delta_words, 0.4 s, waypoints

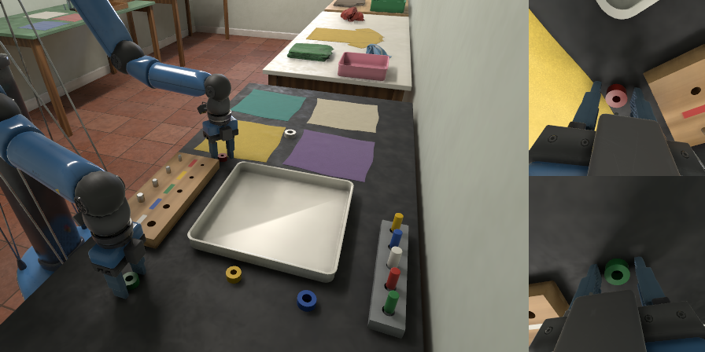R -271 581 456, -1 100 1, -30 0 -95, 50. L -129 580 928, 0 100 0, -85 0 -53, 44. Base. Camera 594, 0 58 82, 100 0 0

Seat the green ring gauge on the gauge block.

R right 0 tipaway 0 close 8 L right 1 tipaway 0 close 4
